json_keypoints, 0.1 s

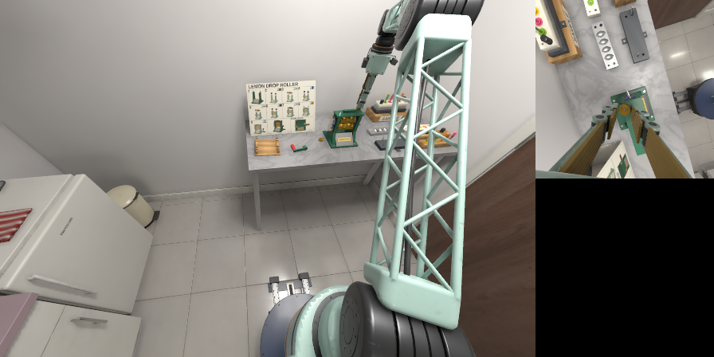R 977 -427 230, 0 0 -100, -91 43 0, 33. Base. Camera 57 201 741, 64 -8 -76, -12 -99 0
{"arm": {"points": [977.0, -427.4, 350.0, 1000.8, -438.5, 230.0, 952.8, -416.0, 230.1]}, "base": [0.0, 0.0, 0.000]}

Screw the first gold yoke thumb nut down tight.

{"arm": {"points": [977.1, -427.3, 349.9, 1003.3, -429.4, 229.9, 950.4, -425.1, 230.0]}, "base": [-0.1, 0.0, 0.000]}
